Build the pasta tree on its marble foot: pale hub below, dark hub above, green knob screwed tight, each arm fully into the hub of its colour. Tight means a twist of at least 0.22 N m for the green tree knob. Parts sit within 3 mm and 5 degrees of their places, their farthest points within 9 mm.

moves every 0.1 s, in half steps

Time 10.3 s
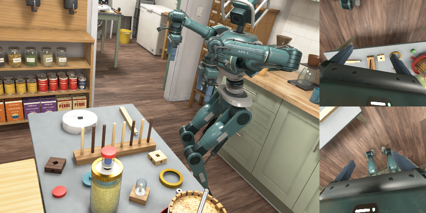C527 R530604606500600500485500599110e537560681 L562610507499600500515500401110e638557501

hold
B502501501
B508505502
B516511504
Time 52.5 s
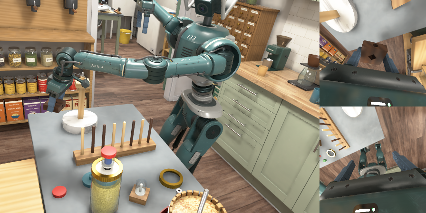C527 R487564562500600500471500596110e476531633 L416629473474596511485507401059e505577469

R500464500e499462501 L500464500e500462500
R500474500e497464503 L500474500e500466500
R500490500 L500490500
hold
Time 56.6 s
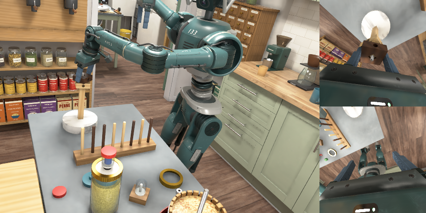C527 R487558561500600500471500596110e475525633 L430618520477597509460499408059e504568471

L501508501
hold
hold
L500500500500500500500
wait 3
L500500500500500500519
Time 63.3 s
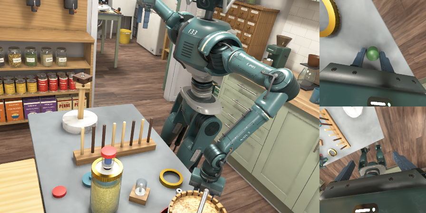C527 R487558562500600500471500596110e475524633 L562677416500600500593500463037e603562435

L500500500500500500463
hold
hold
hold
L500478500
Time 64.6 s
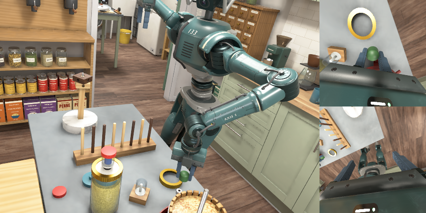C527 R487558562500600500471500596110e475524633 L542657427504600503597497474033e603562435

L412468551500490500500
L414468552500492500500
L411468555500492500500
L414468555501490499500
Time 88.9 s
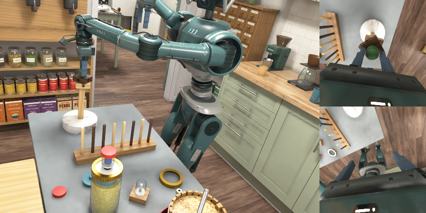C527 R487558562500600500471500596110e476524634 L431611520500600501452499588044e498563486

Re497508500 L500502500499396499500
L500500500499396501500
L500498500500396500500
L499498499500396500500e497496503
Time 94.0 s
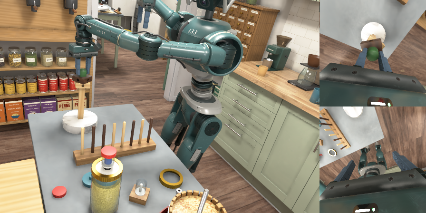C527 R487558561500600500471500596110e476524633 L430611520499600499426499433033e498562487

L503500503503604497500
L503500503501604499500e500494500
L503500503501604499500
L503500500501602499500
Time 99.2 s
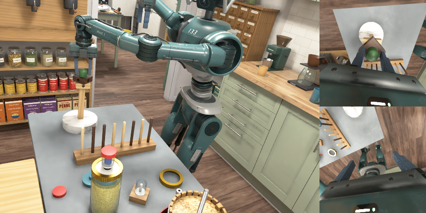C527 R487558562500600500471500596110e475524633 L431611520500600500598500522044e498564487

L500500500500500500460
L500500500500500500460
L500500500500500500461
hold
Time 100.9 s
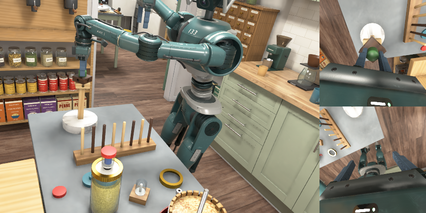C527 R487558561500600500471500596110e475525633 L431611520500600499500499400033e498563487

L500500503503606500500
L500500503504608499500
L500500503504606499500
L501500504504604499500e499498499
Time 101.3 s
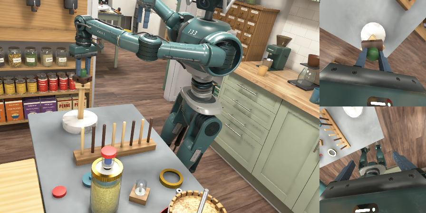C527 R487558561500600500471500596110e475525633 L430611520499600499428499431033e498563487

L503500503503606497500
L503500503503606497500
L503500503503602497500
L503500503501588499500
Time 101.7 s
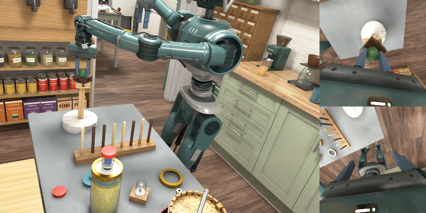C527 R487558562500600500471500596110e475524633 L430612520499600500400499503033e498563487

Re501500499 L503500503501568499500e500494500
L503500503501550499500
L501500501500536500500
L501500501500530500500
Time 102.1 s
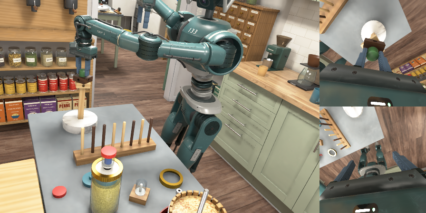C527 R487558562500600500471500596110e475524633 L430612520500600500410500543033e498562487

L501500501501528499500
L501500501503528500500
L503500500501528501500
L503500500500528500500
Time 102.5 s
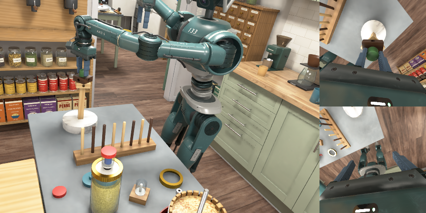C527 R487558562500600500471500596110e475524633 L430612520500600500419500559033e498562487

L501500501500528500500
L501500501500522500500
L500500500500494500500
hold
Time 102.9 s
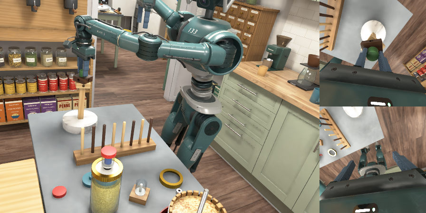C527 R487558562500600500471500596110e475524633 L430612520500600500429500571033e498563487

hold
hold
hold
L501500499500498500524
hold
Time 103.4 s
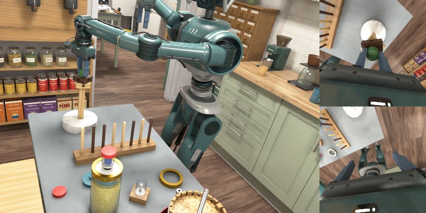C527 R487558562500600500471500596110e475524633 L430612520500600500426500568038e498563487

hold
hold
hold
hold
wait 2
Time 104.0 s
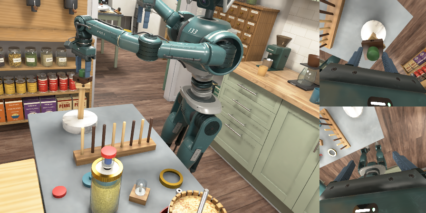C527 R487558562500600500471500596110e475524633 L430612520500600500426500567056e498563487

R484512487500506500500 L499480501
R466524474499512499468 L501458499
R449536460499516499500 L514450489501500501500
R436544448499520499500 L530454476503500503500
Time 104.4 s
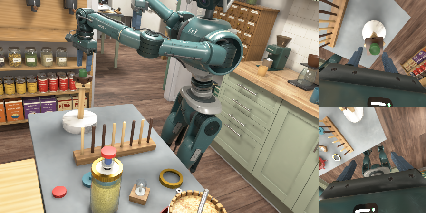C527 R480563557501600499478501598101e473526630 L432604519499600500426499567056e499559485

R431546442500522500500e483518455 L552472459503500503500
R428546442499522501500e487516453 L571494446503500503500
R427544443499524501500e487520450 L581514445e554512401
R424544446500524500500e489522446 L584526448500500497500e557514412
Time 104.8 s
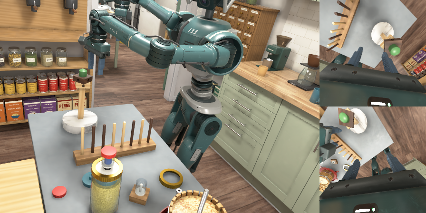C527 R462575542501600499499501600078e469531619 L448602507496600502426496567056e508560464

R425548448500524500500 L581538451
R427550449499526501500 L579544452
R425550448500526503500 L579546455499500496500
R427550446501526501500 L581546456
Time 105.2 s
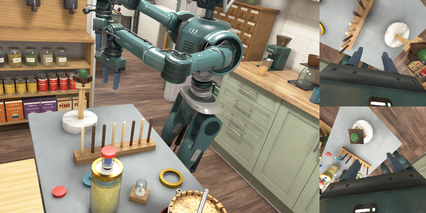C527 R446585531500600500518500598078e468537605 L466612497498600501426498567056e522565448

R428552448500526500500 L579544458499500496500
R429554452500526500500 L578538459
R445554462501524501500 L562526466500498497500
R460554472500522503500 L545518475
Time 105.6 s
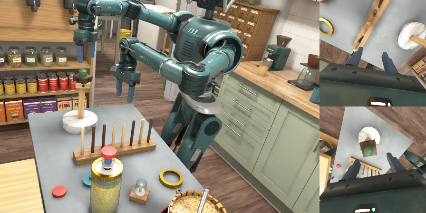C527 R432597521501600501536499593078e470546587 L481619488499600500425499567056e536569438

R479548484499514501500 L523508489
R493538496
R499522501
hold
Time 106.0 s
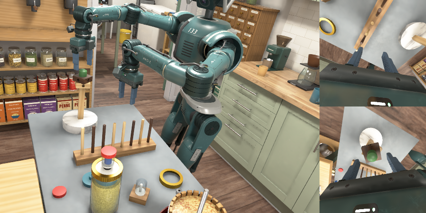C527 R430604520500600500540500592078e470551584 L483620487500600500425500567056e539570437

hold
hold
hold
R499512496
R499524493500502500500
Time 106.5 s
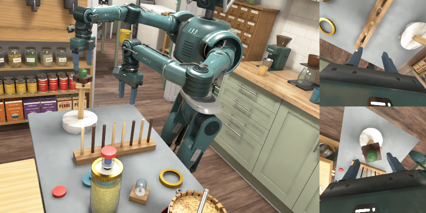C527 R430605520500600500540500592078e470552584 L483620487500600500425500567056e539570437

R500532494
R501534499
R500534500 L500500500
R500528500
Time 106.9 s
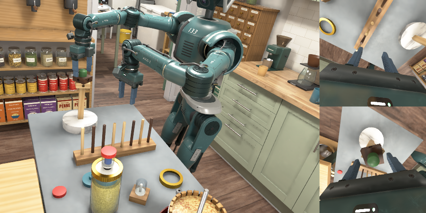C527 R430612519500600500541500591078e470556583 L483620487500600500425500567056e539570437

R500516500
R500504500
hold
R500500500500500500460
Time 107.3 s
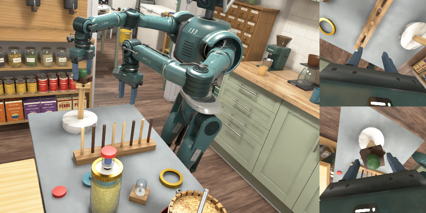C527 R430614519500600500541500591078e470557583 L483620487500600500425500567056e539570437

R500500500501500501460
R500500500500500500460
R500498500500500500460
R500500500500500500460
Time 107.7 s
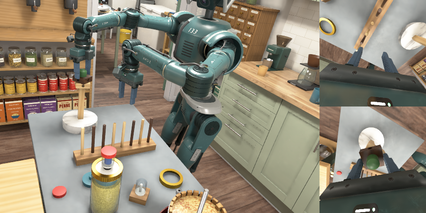C527 R430614519500600500541500591060e470557583 L483620487500600500425500567056e539570437

R500500500500500500490
R500500500500500500490
R500500500500500500490
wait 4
R500500500500510500500 L483508486500498500471
R500500500500518500500 L463516466500494500500e494500503
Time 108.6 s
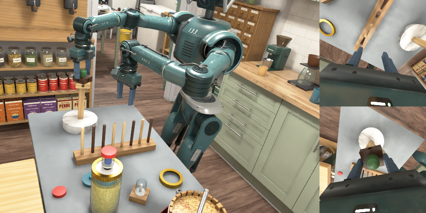C527 R430614519500600500542500591059e470557583 L481620486500600500425500566056e539570437

R500500500500526500500 L446520449500490500500e489498506
R500500500500534500500 L432522435499486501500
R500500500501536501500 L428526431499486501500
R499498499500536503500 L429530429499486501500
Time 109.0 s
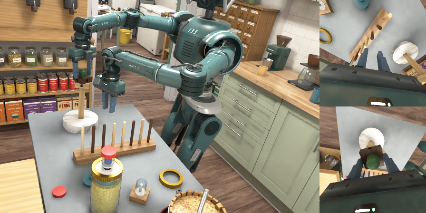C527 R430614519500600501562499578059e470557583 L465626471500600500418500558027e535571439

R499498499499534501500 L441530440499488501500
R499498499499534501500 L455530452499490501500
R500498497499536501500 L476534473
R500498497499536501500 L493536490
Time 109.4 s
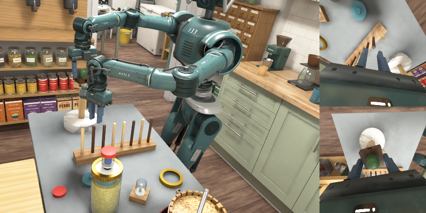C527 R430615519500600500578500562060e470556583 L457633462500600500415500553027e530574443

R500498500499536501500 L501522499
R499496501501538501500 L501506501500500500500
R499496501501538501500
R500496500500536500500 L500500500
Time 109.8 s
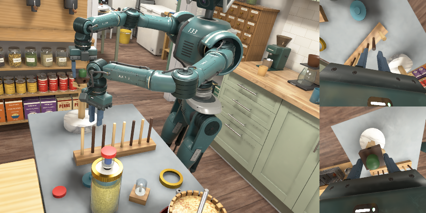C527 R430615519500600500591500542061e470556583 L457635462500600500415500553027e530575443

R500496500500536500500
R500496500500536500500
R500494500500536500500
R500494500500534500500
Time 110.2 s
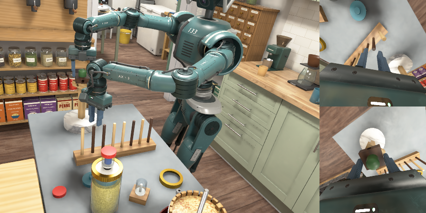C527 R430615519500600500597500522061e470556583 L457635462500600500415500553027e530575443

R500494500500530500500
R501494501500524500500
R501494501500516500500
hold
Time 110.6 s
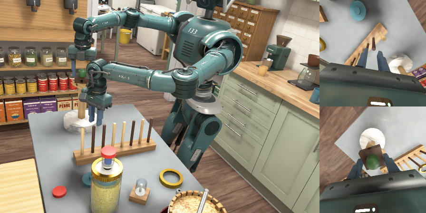C527 R430615519500600500600500507060e470556583 L457635462500600500415500553027e530575443

hold
R500496500500498500500 L496516499500498500500
R500496500500492500500 L492534497
R500496500500490500500 L494546497
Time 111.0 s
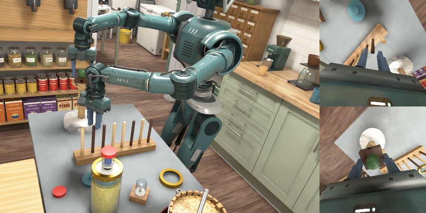C527 R430615519500600500600500510060e470556583 L456639462500600500415500552027e529577444

R500496500500490500500 L497546500
L500544500e497512506
L501538501
L500522500
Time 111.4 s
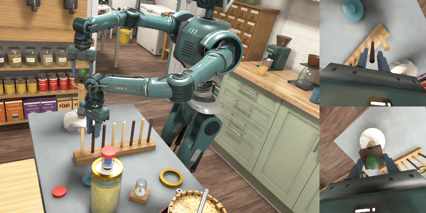C527 R430615519500600500599500513059e470556583 L456649462500600500415500552027e528580446

hold
hold
L501500501500500500473
hold
hold
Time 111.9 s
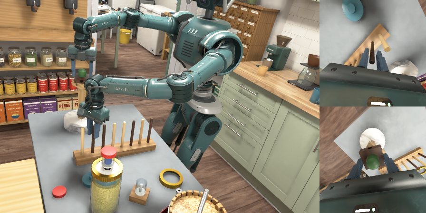C527 R430615519500600500599500513059e470556583 L456650462500600500415500552018e528581446

hold
hold
hold
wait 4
R503494500
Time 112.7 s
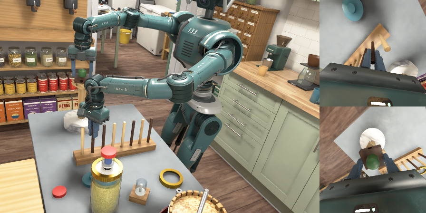C527 R430615519500600500599500514059e470556583 L456650462500600500415500552011e528581446

hold
hold
L500478500
L500458500
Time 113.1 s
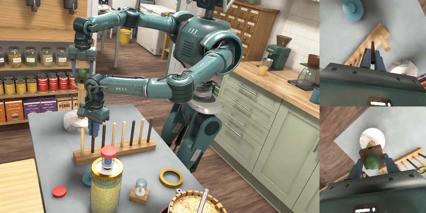C527 R430615519500600500599500514059e470556583 L456648462500600500415500552011e528580445

L499450501499502504500
L499452504497504511500
L496464516496506521500
L493478530493510530500
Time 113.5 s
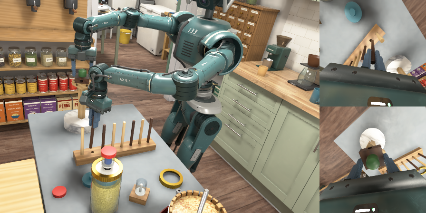C527 R430615519500600500599500514059e470556583 L455639463491600498416494555011e531576442

L497488542491510534500
L504492550491508534500
L513492555491510534500
L518492555489510534500
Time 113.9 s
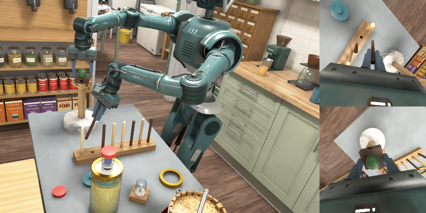C527 R430615519500600500599500514059e470556583 L455636472468595493423479561011e538577438

L521492552489508534500
L524492547491508534500e523508492
Re501490496 L523490540491508534500
L520488534490506535500
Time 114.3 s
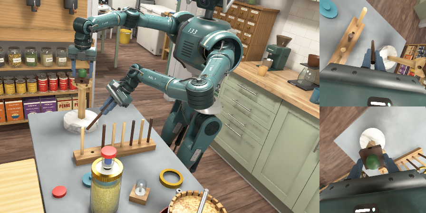C527 R430615519500600500599500514059e470555583 L460634484441580488437464568011e544579436

L518488530489506534500
L515488527489506534500
L510486527487506535500
L508484531487504535500
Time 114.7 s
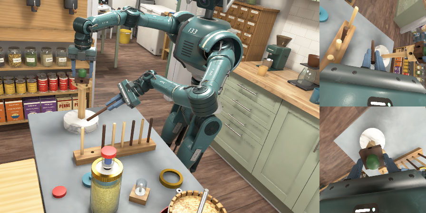C527 R430615519500600500599500514059e470555583 L464632491422561485451455575011e547585437

L508480540490504535500
L508476548490504535500
L511472562489504537500
L517468576487504535500
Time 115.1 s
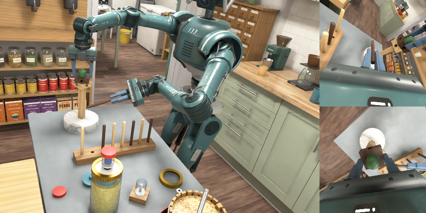C527 R430615519500600500599500514059e470555583 L466627502408537484466450580011e544595442

L522462588489504534500
L525460593490502533500e445554566
L521462586491502534500e446546571
L513466572491502531500
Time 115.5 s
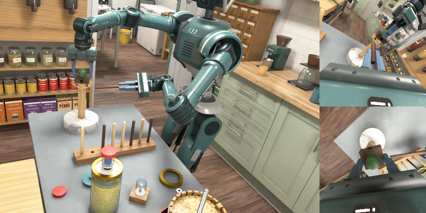C527 R430615519500600500599500514059e470555583 L471619521402511484480449584011e533606456

L494480542493500521500
L479492513497500511500
L482496499
hold
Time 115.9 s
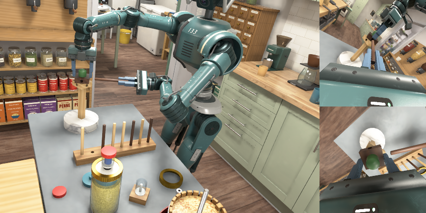C527 R430615519500600500599500514059e470555583 L468616526401500483486450585011e529609461

hold
hold
L493500499
L483500497500498500500
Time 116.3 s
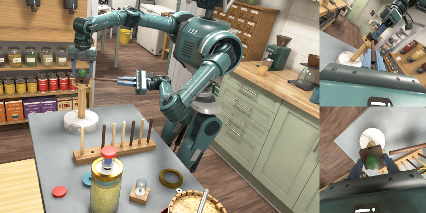C527 R430615519500600500599500514059e470555583 L467616526401500483485450585011e529608461

L480500497
L482500499
L486500497
L489500497
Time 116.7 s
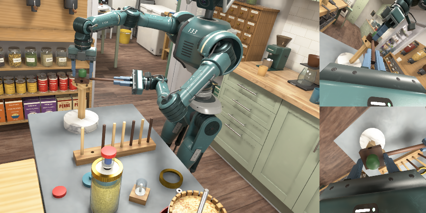C527 R430615519500600500599500514059e470555583 L463616525402500483485450585011e528608461

L489500497
L489500497
L493498499
hold
R503494500
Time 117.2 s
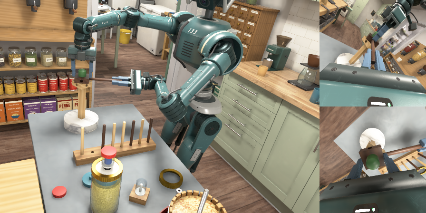C527 R430615519500600500599500514059e470555583 L461616525401500483485450585011e528607461

hold
L496498499
L490498499
L486498497
hold
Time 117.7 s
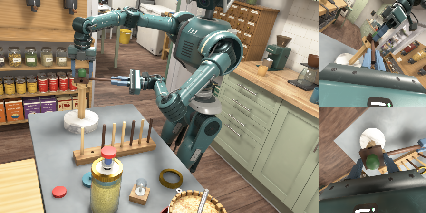C527 R430615519500600499599500514059e470555583 L460616525401500483485450585011e528607461

hold
hold
L489500497
L482500496
L480498494
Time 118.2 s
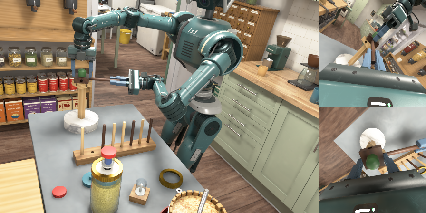C527 R430615519500600499599500514059e470555583 L459616525401500483485450585011e527607461

L482498496
hold
hold
L501500499
L510498499e499496499
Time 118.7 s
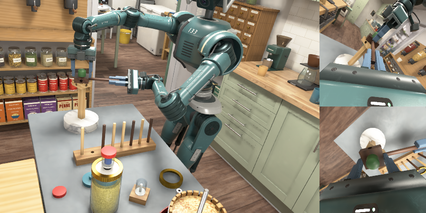C527 R430615519500600500599500514059e470555583 L458616525402500483485450585011e527607461

L510498501
hold
L507500501500500500500
hold
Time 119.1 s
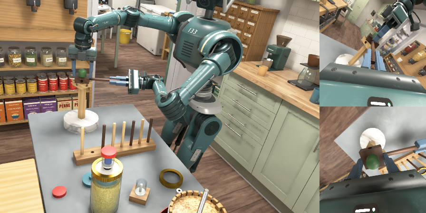C527 R430615519499600500599501514059e470555583 L459616524402501483485450585011e527606461

L501500501
hold
hold
hold
L503500500500500500516
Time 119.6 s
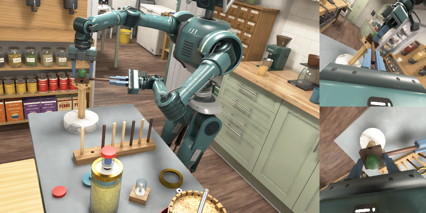C527 R430615519499600500599501514059e470555583 L459616525402501483485450585011e527606461

hold
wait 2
L500498500
hold
hold
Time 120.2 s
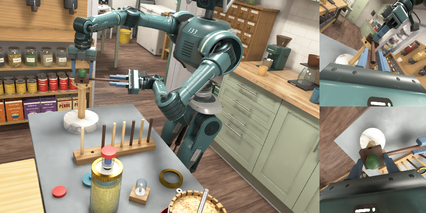C527 R430615519499600500599501514059e470555583 L459616524402501483485450585027e527606461

L525498506
L549498510
L561500510
L558496507499500499500
